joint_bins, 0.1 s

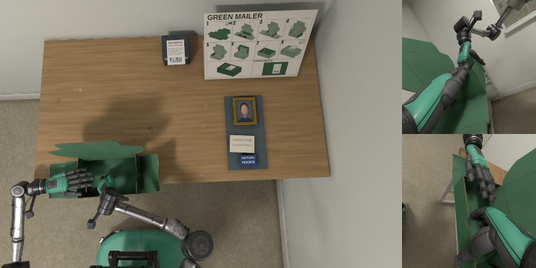R joints 78 30 -69 104 62 -81 12, 489 -13 830, -9 -25 -96, 57 78 -26, 96, tips 16 -8 124, 21 101 125, 3 107 124, -13 96 122, -27 94 107. L joints 30 27 -7 87 101 -82 -66, 505 136 805, -1 -62 -78, -22 77 -60, 29, tips 55 -104 74, 27 -144 97, 4 -153 102, -17 -145 98, -39 -122 86. Torso joints 176. Base. Camera 526 -355 1928, 18 0 -98, 0 -100 0

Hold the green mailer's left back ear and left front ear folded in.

128 128 128 128 128 128 128 218 128 128 128 128 128 128 128 128 128 128 128 128 128 128 128 129 128 127 128 128 127 129 78 128 128 128 128 128 128 128 128 128 128 128 128 128 128 128 128 128 128 128
